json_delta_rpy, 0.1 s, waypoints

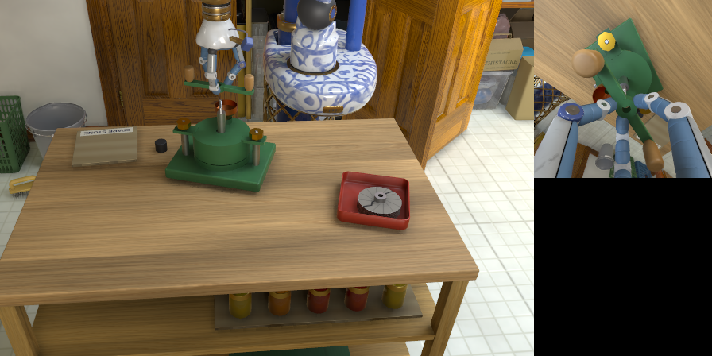R 473 -286 222, 2 0 -100, 20 -98 0, 21, tips 0 -16 145, 21 12 147, -14 7 145. Base. Camera 1572 -287 761, -80 8 -59, 9 100 2

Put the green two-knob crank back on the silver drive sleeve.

{"arm": {"position": {"x": -0.8, "y": 1.1, "z": -4.0}, "rotation": {"roll": 0.4, "pitch": -1.4, "yaw": 0.2}, "grip": 0.05, "thumb": {"thumb_x": 0.0, "thumb_y": 14.1, "thumb_z": -7.1}, "index": {"index_x": -23.0, "index_y": -14.4, "index_z": -13.1}, "middle": {"middle_x": 17.6, "middle_y": -4.6, "middle_z": -9.0}}, "base": {"forward": -0.4, "left": -0.5, "turn_left": 0.0}}
